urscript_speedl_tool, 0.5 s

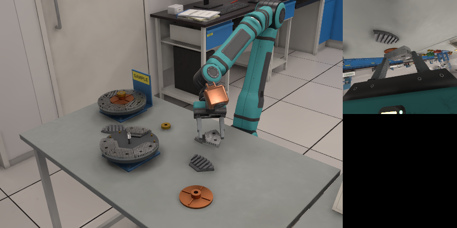R 108 661 1095, 0 62 -79, 100 0 0, 62. Camera 753, -2 46 89, 100 4 0

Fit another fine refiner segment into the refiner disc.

speedl(in_tool([0.013, -0.202, -0.066, -0.24, 0.01, -0.18]), a=5)
rq_move(136)
